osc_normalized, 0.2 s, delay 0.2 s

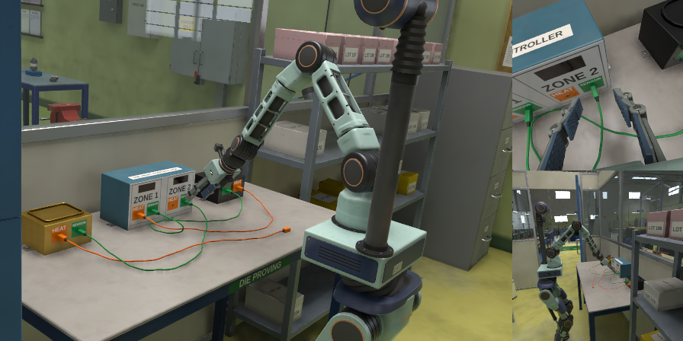R 647 -44 909, 67 -7 -74, -10 -99 0, 60. Base. Camera -566 1318 1515, 56 -78 -27, -79 -61 11

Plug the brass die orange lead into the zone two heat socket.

[-0.153, -0.069, -0.001, -0.005, 0.003, -0.221, 0.13, 0.000, 0.000, 0.000]
